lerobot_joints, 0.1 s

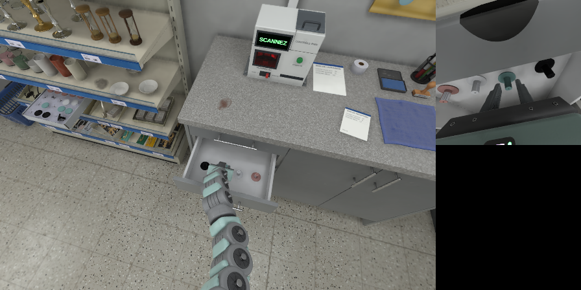R joints -88 -1 26 19 29 -16 -136, 490 406 654, 42 42 -80, -70 71 0, 38. Torso joints 291. Base. Head 60 60. Camera 253 58 1602, 25 43 -87, 87 -50 0
{"j1.pos": -88.2, "j2.pos": -1.4, "j3.pos": 26.1, "j4.pos": 18.9, "j5.pos": 28.6, "j6.pos": -16.0, "j7.pos": -135.7, "grip.pos": 34, "t1.pos": 291.0, "forward.pos": 0.0, "left.pos": 0.0, "turn_left.pos": 0.0, "pan.pos": 60.0, "tilt.pos": 59.9}

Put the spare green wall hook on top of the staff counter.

{"j1.pos": -90.1, "j2.pos": -0.8, "j3.pos": 25.2, "j4.pos": 17.4, "j5.pos": 28.0, "j6.pos": -14.8, "j7.pos": -137.2, "grip.pos": 34, "t1.pos": 291.0, "forward.pos": -0.1, "left.pos": 0.2, "turn_left.pos": 0.0, "pan.pos": 60.0, "tilt.pos": 59.9}
